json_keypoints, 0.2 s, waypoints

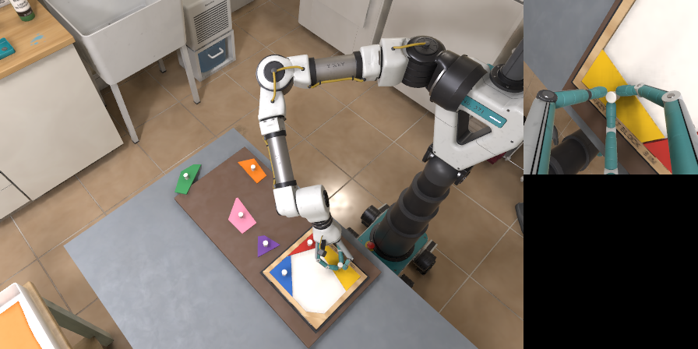R 430 -36 46, -5 48 -88, 8 -87 -48, 15, tips 0 -13 199, 13 8 199, -12 8 199. Base. Camera 881 90 1233, -36 -38 -85, -73 69 0
{"arm": {"points": [435.9, -93.4, 150.7, 428.7, -20.5, 54.1, 431.4, -51.2, 37.1], "thumb": [0.0, -12.7, 198.7], "index": [12.9, 7.9, 199.1], "middle": [-11.9, 7.6, 199.4]}, "base": [0.0, 0.0, 0.000]}

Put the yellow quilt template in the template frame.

{"arm": {"points": [435.7, -92.7, 150.3, 428.8, -16.1, 55.6, 431.9, -54.4, 34.5], "thumb": [0.0, -18.7, 198.7], "index": [17.9, 10.9, 199.1], "middle": [-17.0, 10.5, 199.4]}, "base": [0.0, -0.4, 0.000]}
